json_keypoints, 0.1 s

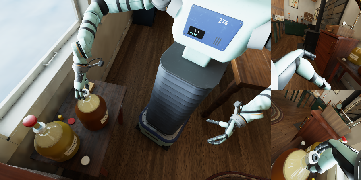R 507 -324 918, -1 0 -100, 92 38 -1, 36, tips 12 13 104, 19 62 106, 3 62 105. L 271 235 847, 34 -78 -53, -91 -42 3, 81, tips 13 10 103, 18 -89 104, 3 -89 105. Base. Camera 680 62 1485, -49 -31 -82, -59 80 5
{"right": {"points": [508.4, -323.9, 1038.4, 481.3, -335.3, 918.7, 533.3, -313.6, 918.1], "thumb": [12.0, 13.2, 104.4], "index": [19.1, 62.1, 105.7], "middle": [3.1, 62.2, 105.3]}, "left": {"points": [230.0, 328.2, 910.1, 225.3, 213.8, 848.3, 316.6, 255.9, 845.4], "thumb": [12.7, 10.3, 103.3], "index": [17.8, -89.0, 104.3], "middle": [3.4, -89.5, 105.3]}, "base": [0.0, 0.0, 0.000]}

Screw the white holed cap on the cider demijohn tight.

{"right": {"points": [506.8, -324.4, 1037.8, 486.1, -323.7, 917.8, 527.6, -325.8, 917.8], "thumb": [14.5, 35.5, 99.4], "index": [17.7, 47.0, 102.3], "middle": [3.5, 53.9, 103.0]}, "left": {"points": [230.0, 327.8, 910.5, 225.3, 213.4, 848.7, 316.6, 255.5, 845.7]}, "base": [-0.1, -0.1, 0.000]}
